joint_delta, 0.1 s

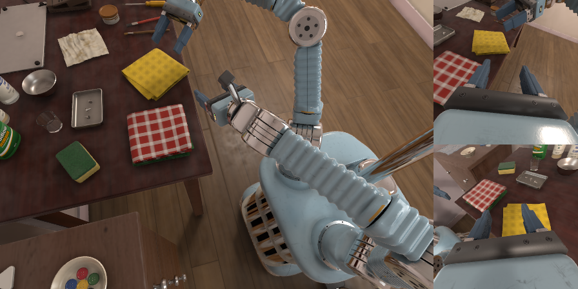R joints -56 -13 -91 70 33 85 99, 419 -502 886, 70 55 -46, 62 -79 -1, 65. L joints -52 24 8 89 21 25 141, 354 -307 886, 18 -89 -42, -98 -20 0, 65. Torso joints 204. Camera 483 69 1384, -16 -41 -90, -94 33 2

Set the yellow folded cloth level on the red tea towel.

R325433416450424469539495 L466575482430485481525495
